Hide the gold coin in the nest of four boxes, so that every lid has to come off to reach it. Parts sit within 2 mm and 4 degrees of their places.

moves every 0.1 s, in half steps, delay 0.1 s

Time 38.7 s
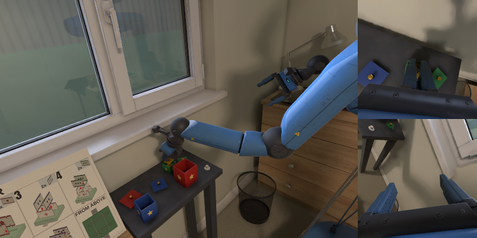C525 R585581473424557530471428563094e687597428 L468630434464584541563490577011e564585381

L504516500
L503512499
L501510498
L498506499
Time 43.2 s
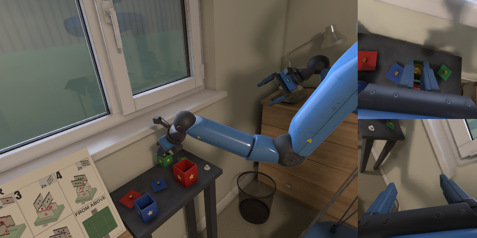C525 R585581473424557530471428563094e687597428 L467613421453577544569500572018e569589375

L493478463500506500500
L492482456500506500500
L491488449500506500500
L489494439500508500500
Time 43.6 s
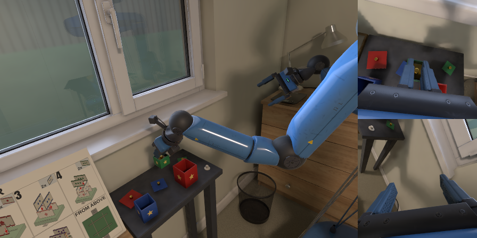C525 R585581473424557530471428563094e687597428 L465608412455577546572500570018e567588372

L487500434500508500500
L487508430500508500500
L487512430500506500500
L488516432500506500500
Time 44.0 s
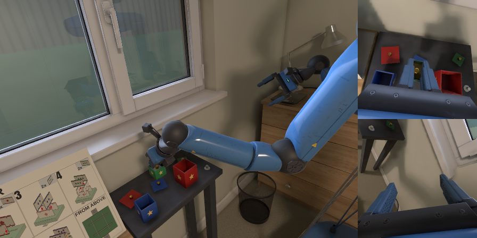C525 R585581473424557530471428563094e687597428 L462609397458576549576500565018e564587366

L490520438500506500500
L491520449500506500500
L494514462
L496506480
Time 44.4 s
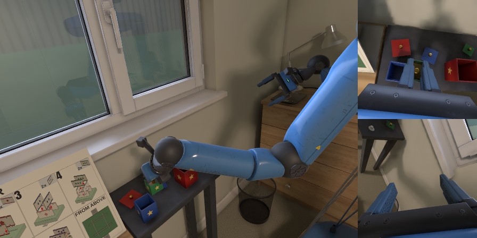C525 R585581473424557530471428563094e687597428 L460614385460576551579500561018e562586361

hold
hold
hold
L489500490
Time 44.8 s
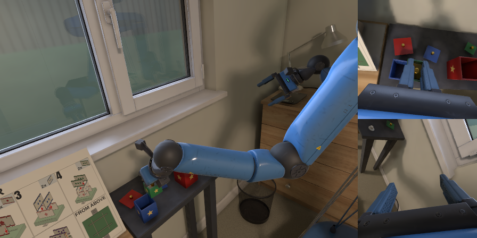C525 R585581473424557530471428563094e687597428 L460614383460576551579500561018e561586360

L475500482500502500500
L469504476
L469510476498500499500
L477512483
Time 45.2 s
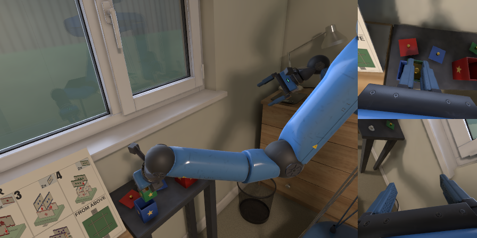C525 R585581473424557530471428563094e687597428 L455615379461577551579500561018e557583358

L487514490
L495520496
L501528498
L500532500
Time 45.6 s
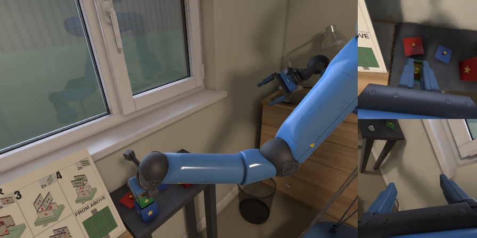C525 R585581473424557530471428563094e687597428 L452619377461577551579500561018e554581357

L500530500
L500528500
L502530501
L502530501
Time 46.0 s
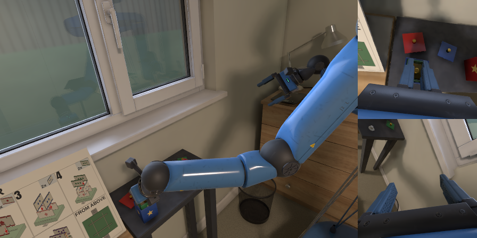C525 R585581473424557530471428563094e687597428 L452626377461577551579500561018e554581357

L503528499
L501522498
L498514499
L500506500
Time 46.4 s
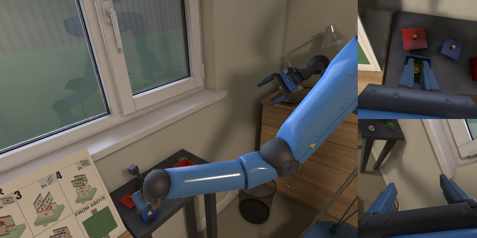C525 R585581473424557530471428563094e687597428 L452632377461577551579500561018e554581357

hold
hold
L500500500500500500496
hold
hold
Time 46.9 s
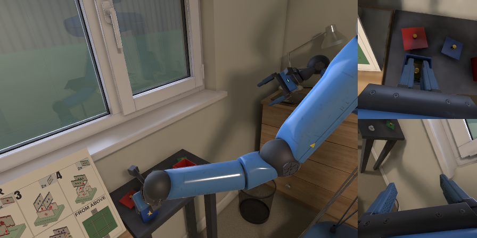C525 R585581473424557530471428563094e687597428 L452633377461577551579500561018e554581357

hold
hold
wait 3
L500486500
L500472500
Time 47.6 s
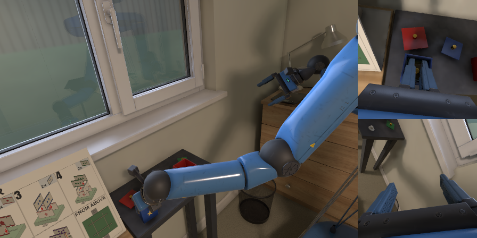C525 R585581473424557530471428563094e687597428 L452633377461577551579500561014e554581357

L502462501
L505456504
L517462530
L529472560498500499510
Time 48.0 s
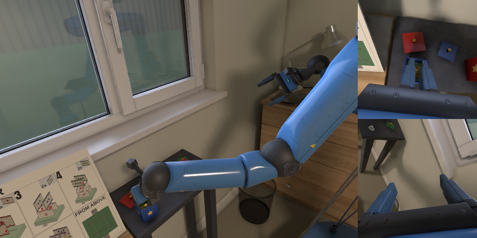C525 R585581473424557530471428563094e687597428 L452625377461577550579500561014e555581358

L539476581496502498500
L545478588
L546484590499500497500
L546490590497500496500
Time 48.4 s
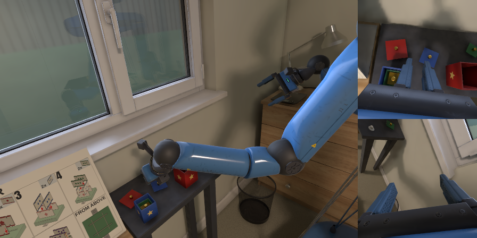C525 R585581473424557530471428563094e687597428 L460619394462578549580501560024e562586364

L547496591497502496500
L547504593
L546514590499502497500
L545522588496502498500
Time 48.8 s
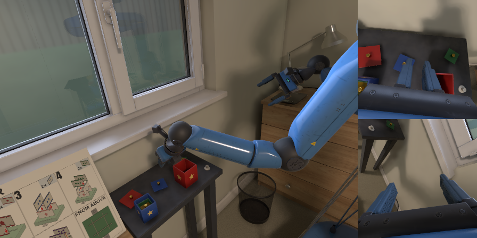C525 R585581473424557530471428563094e687597428 L470619414464580548580500560024e568589371

L544532585496502498500
L541540581
L534538567499500497500
L526530548
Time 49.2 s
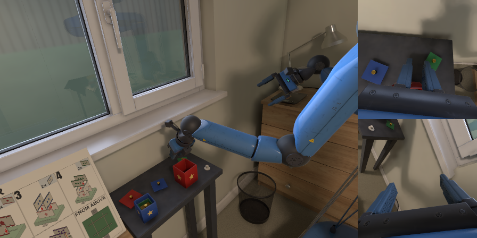C525 R585581473424557530471428563094e687597428 L480625434465581546581501559024e573590377

L513516524
L504506506500502500500
hold
hold
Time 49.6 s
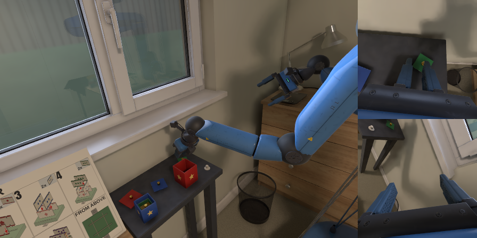C525 R585581473424557530471428563094e687597428 L483630440466582546581500559024e575590379

L504506515
L507516532
L506526534
L504532529
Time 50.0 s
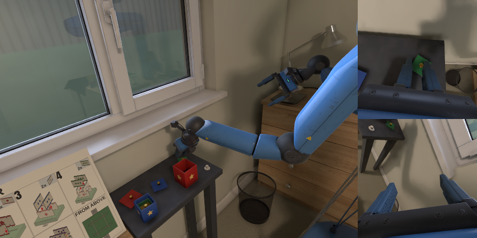C525 R585581473424557530471428563094e687597428 L484632444466582546581500559024e574590380

L502536514
L501532503
L501518498
hold
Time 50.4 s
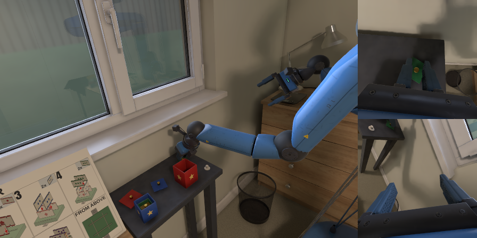C525 R585581473424557530471428563094e687597428 L484639447466582546581500559024e574590381

L502500501
L502500501500500500484
L500500500
hold
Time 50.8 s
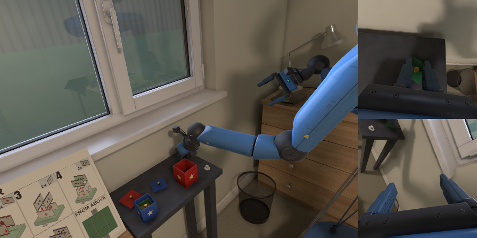C525 R585581473424557530471428563094e687597428 L484640447466582546581500559024e574590381

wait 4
L500498500500500500497
L500498500500500500497
L500500500500500500497
L500500500500500500497
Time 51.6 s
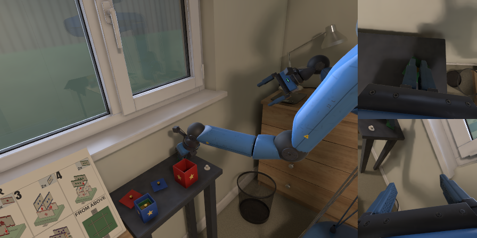C525 R585581473424557530471428563094e687597428 L484640447466582546581500559011e574590381

L500498500500500500497
L500492500500500500497
L499482497500500500497
L493460483500496500497
L487438467500490500497
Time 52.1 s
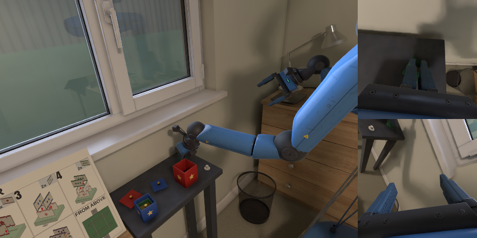C525 R585581473424557530471428563094e687597428 L484638447466582546581500559011e574590381

L480424457500488500504
L477418451500486500500
L472422442500486500500
L468430432500484500500
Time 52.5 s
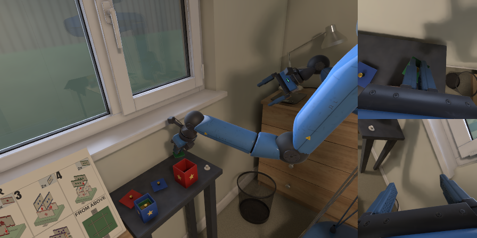C525 R585581473424557530471428563094e687597428 L480622438462582543575500566011e573590379

L464446423500484500500
L461464415500484500500
L459482410500484500500
L458496407498484499500
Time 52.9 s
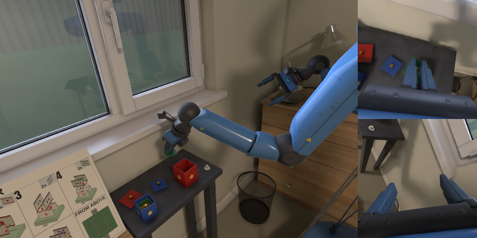C525 R585581473424557530471428563094e687597428 L473610421457582539567500574011e570589375

L458510407498484499500
L459522410500484500500
L460532412500484500500
L462538418499486502500
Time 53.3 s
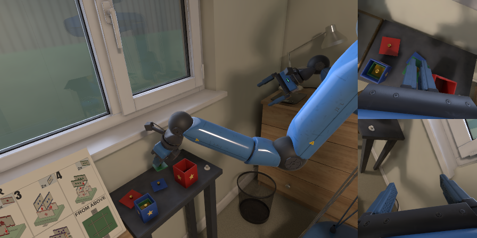C525 R585581473424557530471428563094e687597428 L463612401454582533558500582011e566588370

L470536433499488502500
L478528452500492500500
L490514475500496500500
hold
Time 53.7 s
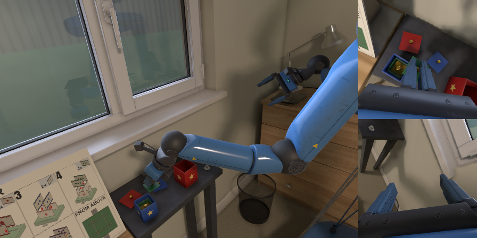C525 R585581473424557530471428563094e687597428 L457620386451582529550499586011e564587366

hold
hold
hold
hold
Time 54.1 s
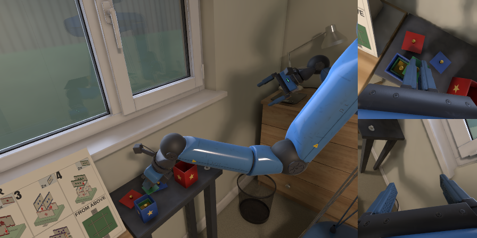C525 R585581473424557530471428563094e687597428 L456620385450582529550500587011e564587365

L490500484498500495500
L479502466498500490500
L477510460498500486500
L480518464498500486500
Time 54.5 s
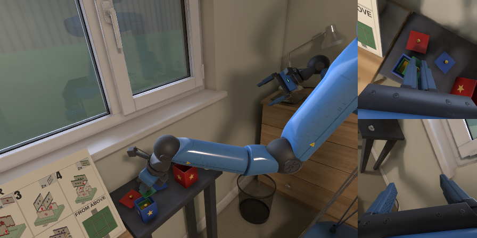C525 R585581473424557530471428563094e687597428 L454621380455585528550498587011e560585364

L486524478
L495528491
L503526499
L504520502
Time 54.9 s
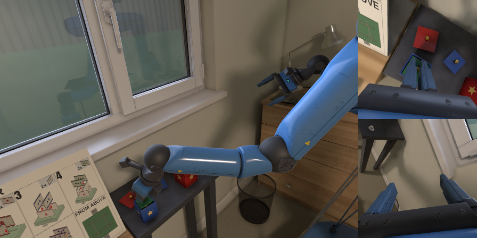C525 R585581473424557530471428563094e687597428 L451627376459587528550496587011e555582362

L499512502
L496504500
L496502500501500507500
L500504500501500512500
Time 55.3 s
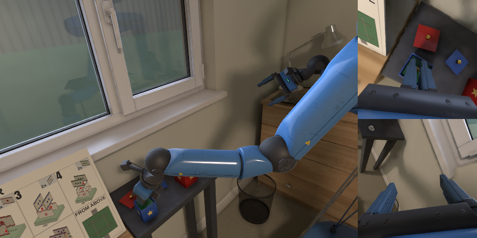C525 R585581473424557530471428563094e687597428 L451629376458587528550496587011e555582362

L505506498501500512500
L505506498501500512500
L504504500501500507500
hold
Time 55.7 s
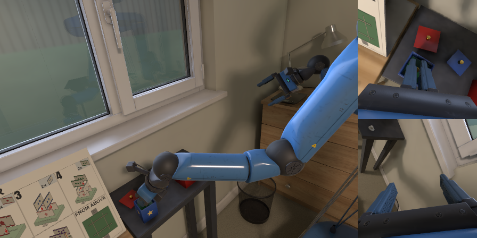C525 R585581473424557530471428563094e687597428 L452631376451582528550500587011e560585362

hold
hold
L500500500
L500502500
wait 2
L499502502502500501510
L499502502502500501506
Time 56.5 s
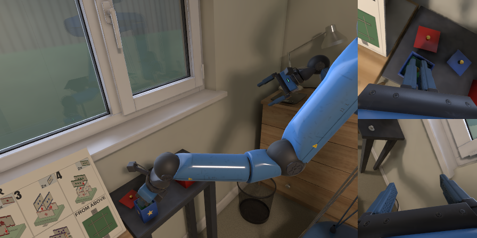C525 R585581473424557530471428563094e687597428 L452631376451582528550500587011e560585362

L500502500500500500500
hold
L500500500501504503500
L500498500505514504500
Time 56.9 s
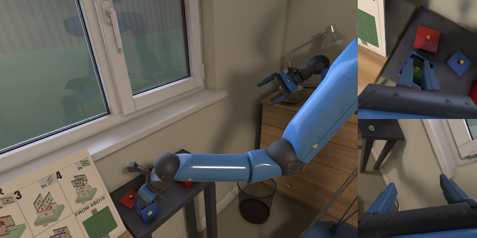C525 R585581473424557530471428563094e687597428 L452631376450582529550500587018e561585362

L500496500507522508500
L499494502508528511500
L501492503508532511500
L502490501510532511500
